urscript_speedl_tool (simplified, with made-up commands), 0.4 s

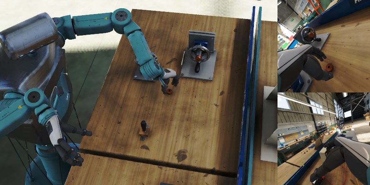R -243 1067 723, 84 49 -21, -14 -18 -97, 96, tips 15 -12 123, 21 106 124, 4 106 125. L 47 1468 1313, 1 100 0, -68 0 -73, 54, tips 16 -13 125, 24 -81 125, 7 -82 126. Base. Camera 1507, -5 75 66, 100 7 0

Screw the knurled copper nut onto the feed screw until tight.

right: speedl(in_tool([0.000, 0.000, 0.000, 0.00, 0.00, 0.00]), a=5)
right: rq_move(0)
right: set_thumb([0.000, 0.000, 0.000])
right: set_index([0.000, 0.000, 0.000])
right: set_middle([0.000, 0.000, 0.000])
left: speedl(in_tool([-0.001, 0.002, 0.043, 0.00, 0.00, 0.00]), a=5)
left: rq_move(161)
left: set_thumb([-0.001, -0.016, 0.000])
left: set_index([-0.001, 0.017, 0.000])
left: set_middle([0.000, 0.020, 0.000])
set_base([0.000, 0.000, 0.000])
